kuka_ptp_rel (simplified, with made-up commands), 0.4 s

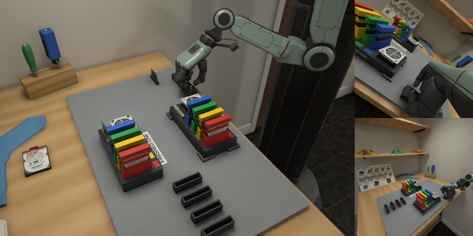R joints 64 -12 123 26 -80 -39, 336 -292 44, 5 -2 -100, 92 -39 5, 11, tips 22 35 129, 23 77 131, 8 52 90, -13 48 80. Torso joints 721. Base. Camera 1049 238 649, -58 -48 -65, -64 77 0

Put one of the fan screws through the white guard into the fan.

PTP_REL {A1 0.16, A2 -0.25, A3 -0.78, A4 0.16, A5 0.86, A6 -0.57}
GRIP(9.7)
SET_thumb({thumb_x 0.0, thumb_y 1.8, thumb_z -0.1})
SET_index({index_x 0.1, index_y 0.7, index_z 0.9})
SET_middle({middle_x 0.2, middle_y -0.7, middle_z 0.3})
SET_ring({ring_x 0.0, ring_y 1.0, ring_z -0.6})
